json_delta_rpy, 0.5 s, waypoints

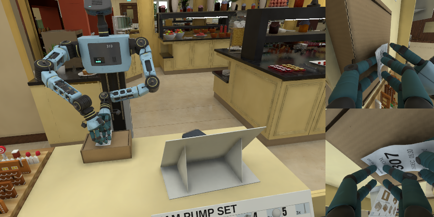R 555 3 906, 21 38 -90, -88 47 -1, 12, tips 19 -14 131, 19 14 131, -19 14 131, -19 -15 131. L 468 -12 913, 85 0 -52, 52 0 85, 5, tips 18 10 130, 19 -12 131, -19 -10 131, -19 11 130. Base. Camera 1434 212 1491, -89 10 -44, 13 99 -3

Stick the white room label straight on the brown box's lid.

{"right": {"position": {"x": -1.1, "y": -1.0, "z": -9.1}, "rotation": {"roll": 0.3, "pitch": 0.5, "yaw": -0.1}, "grip": 0.15, "thumb": {"thumb_x": 1.0, "thumb_y": -4.7, "thumb_z": 2.4}, "index": {"index_x": 0.0, "index_y": 0.7, "index_z": 0.2}, "middle": {"middle_x": 0.0, "middle_y": 0.3, "middle_z": 0.1}, "ring": {"ring_x": 0.0, "ring_y": 0.1, "ring_z": 0.2}}, "left": {"position": {"x": -14.2, "y": -0.7, "z": 1.1}, "rotation": {"roll": 0.0, "pitch": 0.1, "yaw": 0.0}, "grip": 0.02, "thumb": {"thumb_x": 0.2, "thumb_y": -0.6, "thumb_z": 0.2}, "index": {"index_x": 0.0, "index_y": 2.4, "index_z": -1.9}, "middle": {"middle_x": 0.0, "middle_y": -0.1, "middle_z": -0.1}, "ring": {"ring_x": 0.0, "ring_y": -0.5, "ring_z": 0.3}}, "base": {"forward": 0.0, "left": -0.1, "turn_left": 0.0}}
